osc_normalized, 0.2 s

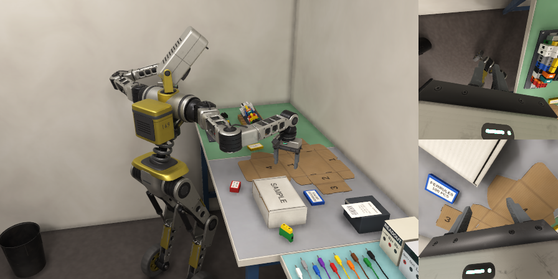R 176 -562 112, 0 0 -100, -16 99 0, 78. L 309 303 174, 0 0 -100, 55 -84 0, 21. Base. Camera -1045 -1226 896, 67 60 -44, 66 -75 -4

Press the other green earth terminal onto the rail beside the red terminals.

[-0.254, -0.228, -0.001, 0.008, -0.005, -0.101, -0.41, 0.000, 0.000, 0.000, 0.000, 0.000, 0.000, 0.62, 0.000, 0.000, 0.000]
